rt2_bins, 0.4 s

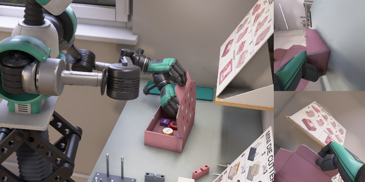R 526 76 1039, 66 -13 -74, 72 -15 68, 0, tips 16 41 123, 20 54 125, 3 52 126, -13 52 121, -28 52 110. L 545 176 828, 73 -31 -61, 36 93 -4, 4, tips 15 -37 124, 21 -55 125, 4 -56 125, -13 -57 121, -28 -55 110. Base. Camera 369 -1211 1704, 0 88 -48, 100 2 2

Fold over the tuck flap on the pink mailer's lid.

0 131 127 114 114 67 130 255 128 128 128 128 128 128 128 128 128 129 127 127 129 127 128 128 128 128 128 128 128 255 128 128 128 128 128 128 128 128 128 128 128 128 128 128 128 128 128 128
